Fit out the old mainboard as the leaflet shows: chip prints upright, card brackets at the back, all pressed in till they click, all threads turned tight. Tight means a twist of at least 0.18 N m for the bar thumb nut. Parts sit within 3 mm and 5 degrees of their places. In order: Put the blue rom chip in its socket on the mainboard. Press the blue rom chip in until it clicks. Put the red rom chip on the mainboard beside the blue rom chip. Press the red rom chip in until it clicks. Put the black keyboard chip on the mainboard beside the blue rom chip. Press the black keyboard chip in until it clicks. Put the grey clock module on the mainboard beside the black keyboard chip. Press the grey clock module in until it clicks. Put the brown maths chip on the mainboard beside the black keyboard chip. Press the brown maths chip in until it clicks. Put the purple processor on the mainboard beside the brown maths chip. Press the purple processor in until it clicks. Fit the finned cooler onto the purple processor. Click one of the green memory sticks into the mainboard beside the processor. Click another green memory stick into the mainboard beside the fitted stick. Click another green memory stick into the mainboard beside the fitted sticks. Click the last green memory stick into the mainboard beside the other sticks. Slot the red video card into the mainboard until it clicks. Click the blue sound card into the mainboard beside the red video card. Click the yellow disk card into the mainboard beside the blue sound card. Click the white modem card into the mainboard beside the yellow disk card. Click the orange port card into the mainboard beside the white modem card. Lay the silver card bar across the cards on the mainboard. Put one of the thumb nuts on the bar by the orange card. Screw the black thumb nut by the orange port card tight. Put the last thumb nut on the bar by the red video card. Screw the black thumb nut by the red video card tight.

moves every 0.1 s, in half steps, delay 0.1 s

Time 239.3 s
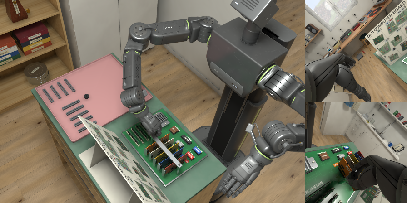C551 R512769427499600502585502447019t512524605i520556605m505555605r491535550l482534546e495710509 L572716351500600500579500561081t513510603i518411604m503410605r489410602l476412586e662692378

hold
hold
R498500504497500500500
R497502505496500498500
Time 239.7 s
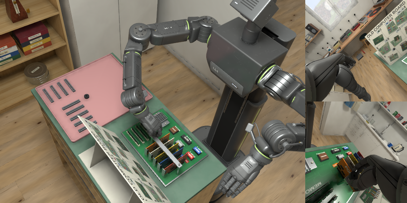C551 R512769427500600502585501447019t512524605i520556605m505555605r491535550l482534546e495710509 L572716351500600500579500561081t513510603i518411604m503410605r489410602l476412586e662692378

R497506505
R497508505
R498508504
R500506503
